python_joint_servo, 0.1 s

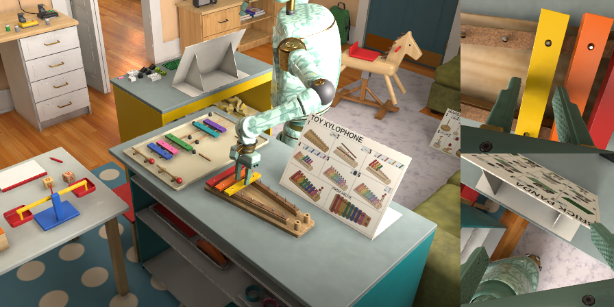R joints 58 126 -19 138 -86 86 -174, 327 -363 382, 41 -2 -91, -2 -100 1, 110. L joints 96 113 -106 98 -119 75 15, 263 682 70, 8 11 -99, 75 -66 -1, 36. Torso joints 286. Base. Camera 196 2119 1127, 6 -83 -55, -100 -8 0
right.servo_j([1.012, 2.201, -0.324, 2.400, -1.493, 1.507, -3.043])
right.gripper.move(0.110)
left.servo_j([1.677, 1.977, -1.854, 1.709, -2.077, 1.313, 0.258])
left.gripper.move(0.036)
torso.move(0.286)
base.move(0.000, 0.000, 0.000)

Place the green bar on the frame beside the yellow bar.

right.servo_j([1.013, 2.202, -0.322, 2.398, -1.493, 1.506, -3.042])
left.servo_j([1.661, 1.952, -1.777, 1.793, -2.139, 1.406, 0.397])
